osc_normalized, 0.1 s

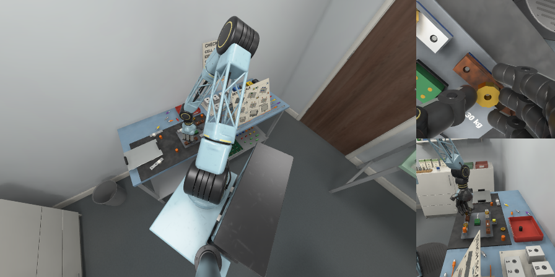R 397 -337 86, 0 0 -100, -23 97 0, 23, tips 0 -22 175, 30 15 177, 0 25 179, -30 14 177. Base. Camera -24 140 967, 28 -50 -82, -87 -49 0

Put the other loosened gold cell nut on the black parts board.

[0.000, 0.002, 0.002, -0.002, 0.001, 0.248, 0.89, 0.000, 0.000, 0.000, 0.000, -0.006, 0.000, 0.000, 0.000, 0.000, 0.000, 0.000, 0.000, 0.000, 0.000, 0.000]
